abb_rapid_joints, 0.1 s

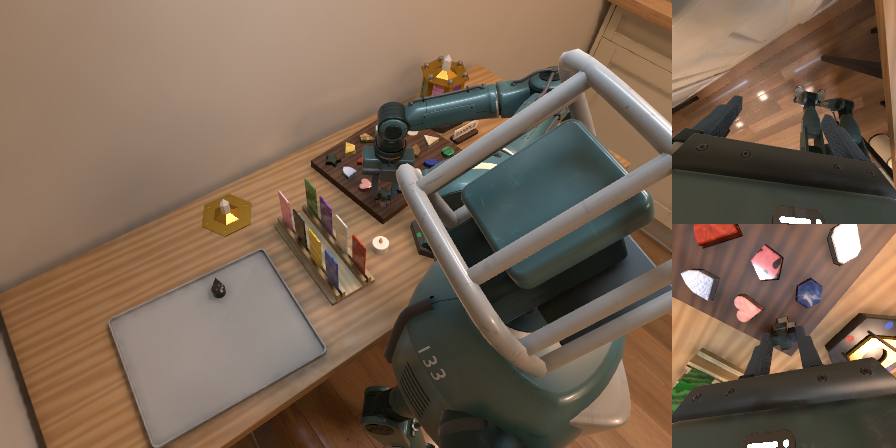R joints 83 126 -103 128 81 -72 90, 172 -497 57, 1 0 -100, -100 -6 -1, 33. L joints 5 104 9 127 110 -93 38, 311 362 233, 0 0 -100, 0 -100 0, 110. Torso joints 426. Base. Camera 208 295 922, 6 -62 -78, -99 -10 0
T_ROB_R: MoveAbsJ [82.9,126.0,-103.0,128.1,81.4,-72.4,89.8], vmax, fine, tool0;
T_ROB_R: g_MoveTo 32.8;
T_ROB_L: MoveAbsJ [5.4,104.0,8.5,126.7,109.6,-92.6,37.5], vmax, fine, tool0;
T_ROB_L: g_MoveTo 110.0;
Set_torso [425.5];
Set_base [0.0,0.0,0.0];

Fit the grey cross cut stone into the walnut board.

T_ROB_R: MoveAbsJ [82.8,125.7,-103.8,127.9,81.0,-71.6,89.9], vmax, fine, tool0;
T_ROB_R: g_MoveTo 1.5;
T_ROB_L: MoveAbsJ [5.4,104.1,8.6,126.7,109.6,-92.6,37.5], vmax, fine, tool0;
Set_base [-0.1,0.1,0.0];
